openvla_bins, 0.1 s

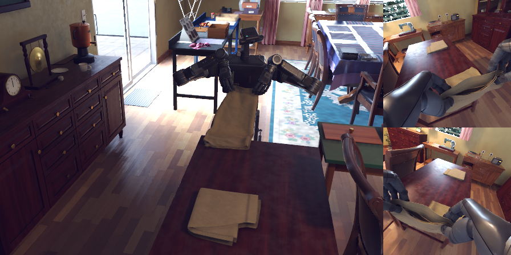R 249 -239 2209, 36 87 34, -21 43 -88, 0, tips 16 41 123, 24 55 126, 4 55 125, -13 48 121, -28 50 110. L 383 -218 2186, -43 77 48, 21 -43 88, 0, tips 18 -41 123, 25 -57 126, 5 -55 126, -12 -50 122, -28 -52 109. Base. Camera 1026, 0 -90 -44

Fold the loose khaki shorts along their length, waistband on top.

131 128 128 128 129 127 0 128 128 128 128 128 128 128 128 128 128 128 128 128 128 128 131 128 128 128 128 128 0 128 128 128 128 128 128 128 128 128 128 128 128 128 128 128 128 128 128
